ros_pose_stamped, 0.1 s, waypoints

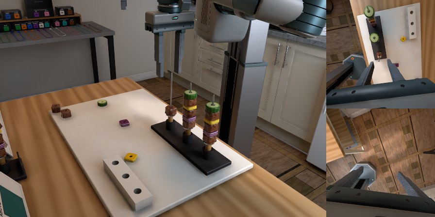R 449 -368 294, 0 0 -100, -14 -99 0, 128. L 405 517 223, 0 0 -100, 95 32 0, 50. Base. Camera 591 1272 496, -20 -87 -46, -98 21 1
right_pose: {position: {x: 0.4490, y: -0.3682, z: 0.2941}, orientation: {x: -0.998, y: 0.068, z: 0.001, w: 0.000}}
right_gripper: {position: 0.1280}
left_pose: {position: {x: 0.4049, y: 0.5172, z: 0.2225}, orientation: {x: 0.584, y: 0.812, z: -0.002, w: 0.001}}
left_gripper: {position: 0.0497}
base: {forward: 0.0000, left: 0.0000, turn_left: 0.000}

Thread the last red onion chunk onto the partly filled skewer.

right_pose: {position: {x: 0.4496, y: -0.3685, z: 0.2938}, orientation: {x: -0.998, y: 0.066, z: 0.001, w: 0.000}}
left_pose: {position: {x: 0.4418, y: 0.4988, z: 0.2425}, orientation: {x: 0.572, y: 0.820, z: 0.000, w: -0.001}}
base: {forward: -0.0002, left: 0.0004, turn_left: 0.000}
